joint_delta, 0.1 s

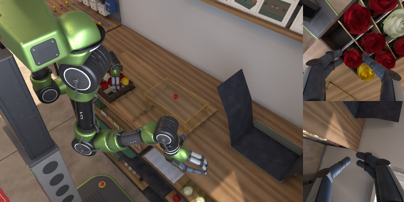R joints 58 -16 138 0 -110 0, 280 -537 247, 42 -66 -62, 33 -52 79, 13, tips 0 -15 146, 12 14 146, -12 14 147. L joints -9 -8 107 -33 -75 -124, 455 223 77, 0 1 -100, 70 71 1, 52, tips 0 35 145, 12 -35 147, -12 -34 147. Torso joints 780. Base. Camera -203 -835 1164, 46 53 -71, 74 -68 -3

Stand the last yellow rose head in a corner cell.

R500500500500500500499t500500500i500500500m500500500 L500500500500500500514t500507500i500494500m500493500 B500500500
